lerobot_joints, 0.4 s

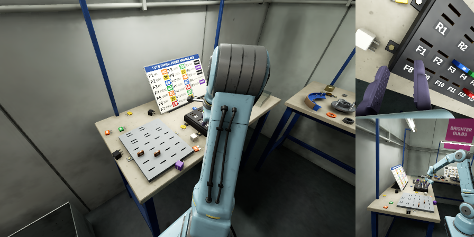R joints 53 19 3 110 6 47 57, 402 -345 92, 30 -2 -95, 71 -66 24, 38. Torso joints 424. Base. Head -38 38. Camera 7 131 561, 61 -49 -62, -62 -78 0
{"j1.pos": 52.9, "j2.pos": 18.6, "j3.pos": 3.3, "j4.pos": 109.6, "j5.pos": 5.7, "j6.pos": 47.3, "j7.pos": 56.8, "grip.pos": 53, "t1.pos": 424.2, "forward.pos": 0.0, "left.pos": 0.0, "turn_left.pos": 0.0, "pan.pos": -38.4, "tilt.pos": 38.4}

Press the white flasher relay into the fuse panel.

{"j1.pos": 30.0, "j2.pos": 14.0, "j3.pos": -4.7, "j4.pos": 120.2, "j5.pos": -29.7, "j6.pos": 39.0, "j7.pos": 74.2, "grip.pos": 53, "t1.pos": 424.1, "forward.pos": 0.0, "left.pos": 0.1, "turn_left.pos": 0.0, "pan.pos": -38.4, "tilt.pos": 38.4}
